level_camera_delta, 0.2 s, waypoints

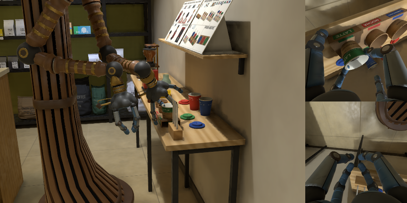R -114 509 1329, 23 96 -15, 58 -1 82, 25, tips 0 -22 179, 23 0 179, 0 23 179, -23 0 179. L 78 478 1582, 47 79 39, -64 0 77, 70, tips 0 44 177, 116 0 177, 0 -45 178, -115 0 177. Base. Camera 578, 0 27 96, 100 2 0

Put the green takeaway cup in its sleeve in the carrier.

R500500500500500500501t500500500i501500500m500501500r500500500 L500504500500500500485t500483494i500500500m499528488r500500500
